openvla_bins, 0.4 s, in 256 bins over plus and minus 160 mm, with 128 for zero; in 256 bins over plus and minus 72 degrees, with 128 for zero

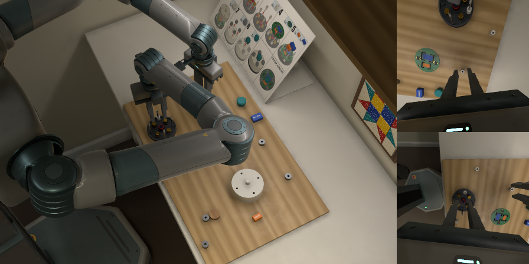R -126 -53 1723, 2 52 85, 95 -27 14, 28. L 18 -135 1808, 2 52 86, -69 -61 39, 28. Base. Camera 1534, -2 -52 -86

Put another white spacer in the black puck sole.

141 181 95 128 128 126 55 128 128 128 128 128 128 56 128 128 128
